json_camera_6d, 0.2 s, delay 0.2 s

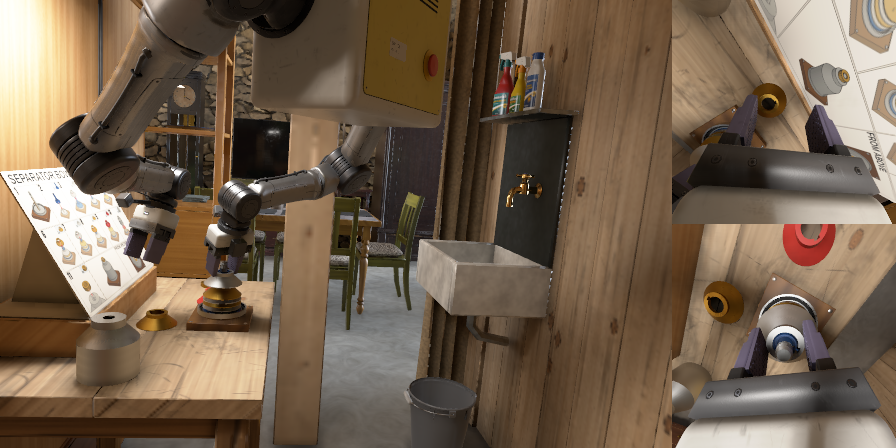R -264 100 1107, -31 87 39, 73 -5 69, 45. L -425 67 1044, -28 94 -18, -82 -14 55, 61. Base. Camera 404, 7 -99 -14
{"right": {"position": [-0.264, 0.100, 1.107], "rotation": [-0.614, -0.493, 0.617, 0.726, -0.046, 0.686], "gripper": 0.045}, "left": {"position": [-0.425, 0.067, 1.044], "rotation": [-0.494, -0.303, -0.815, -0.823, -0.137, 0.551], "gripper": 0.061}, "base": [0.000, 0.000, 0.000]}

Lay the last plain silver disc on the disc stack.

{"right": {"position": [-0.265, 0.118, 1.109], "rotation": [-0.614, -0.493, 0.616, 0.726, -0.046, 0.686], "gripper": 0.061}, "left": {"position": [-0.425, 0.066, 1.044], "rotation": [-0.494, -0.303, -0.815, -0.823, -0.136, 0.551], "gripper": 0.061}, "base": [0.000, 0.000, 0.000]}
